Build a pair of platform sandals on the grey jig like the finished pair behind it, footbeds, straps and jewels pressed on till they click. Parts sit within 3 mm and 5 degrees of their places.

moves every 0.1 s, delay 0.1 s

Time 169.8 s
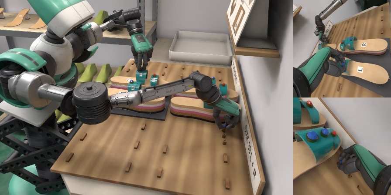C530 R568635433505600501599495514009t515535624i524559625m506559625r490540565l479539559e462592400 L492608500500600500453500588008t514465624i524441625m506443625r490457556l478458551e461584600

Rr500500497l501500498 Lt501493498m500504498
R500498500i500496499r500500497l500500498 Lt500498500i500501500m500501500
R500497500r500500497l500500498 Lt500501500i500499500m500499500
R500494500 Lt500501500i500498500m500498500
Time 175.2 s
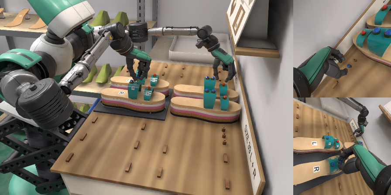C530 R491606469500600500579500562008t514535624i524558625m506558625r490543556l478541551e442578377 L586625510504600497415505553028t515475625i523432625m507432625r490460566l478461560e489589563

hold
Rt502510497m500494497
R499500500
R498500500
Rt501509498m499495498
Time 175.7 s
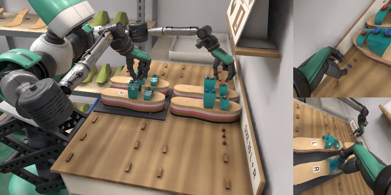C530 R491606469500600500579500562008t515535624i524558625m507558625r490543556l478541551e442578377 L586625510504600497415505553028t515475625i523432625m507432625r490460566l478461560e489589563

R499499500t501507498i499496499m499496498
hold
hold
R500502501 L499502499
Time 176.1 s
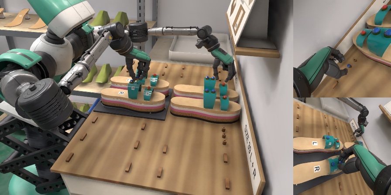C530 R490606469500600500579500562008t515535625i523558625m506557625r490543556l478541551e441578376 L586625510504600497415505553028t515475625i523432625m507432625r490460566l478461560e489589563

R500504501 L499504498
R500504501 L498509498501500500500
R500504500 L498513497e498501502
L498515498
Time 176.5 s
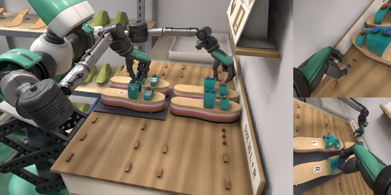C530 R490607469500600500579500562008t515534624i523558625m506557625r490543556l478541551e442578376 L585627510505600497415505553028t515475625i523432625m507432625r490460566l478461560e489590563

L499514499
L499512500
L500507500
hold
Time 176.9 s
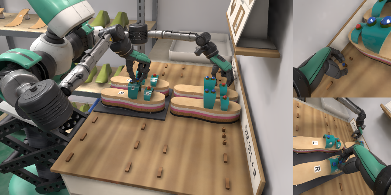C530 R490608469500600500579500562008t515534624i523558625m506557625r490543556l478541551e441579376 L585633509504600498415505553028t515475625i523432625m507432625r490460566l478461560e489591564

hold
Rt499508498m500497499
hold
hold
